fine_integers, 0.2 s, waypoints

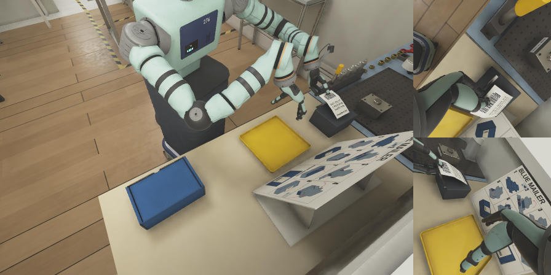R 517 30 942, -14 -2 -99, 97 18 -14, 81, tips 12 -11 103, 18 87 105, 3 90 105. L 574 259 897, 95 -25 -21, 20 -6 98, 0, tips 12 -34 104, 15 -42 105, 2 -42 105. Base. Camera 680 -503 1463, -43 39 -81, 71 71 -4
51660,2988,94193,-19493,-23433,1603,8060,1229,-1060,10298,1779,8739,10483,296,8955,10506,57369,25949,89730,14902,11467,9358,0,1169,-3433,10379,1485,-4226,10470,229,-4156,10484,0,0,0

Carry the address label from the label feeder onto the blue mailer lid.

51652,3019,94200,-19485,-23426,1599,8060,1272,-999,10371,1778,8865,10472,290,8961,10500,58037,25869,92038,14899,11466,9350,0,1496,-5263,9595,1628,-3117,9979,370,-3484,10122,1,9,2
